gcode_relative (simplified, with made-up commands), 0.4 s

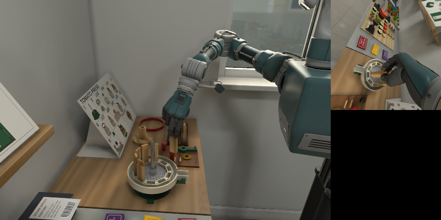R 429 13 216, 20 -4 -98, 12 99 -1, 7, tips 15 35 124, 24 58 125, 6 57 126, -11 43 56, -22 42 51. Base. Camera 292 682 609, 23 -88 -42, -97 -26 2

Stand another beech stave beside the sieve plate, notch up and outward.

G91 G1 X35.6 Y73.0 Z-32.2 A0.2 B-0.4 C13.4 S0.0
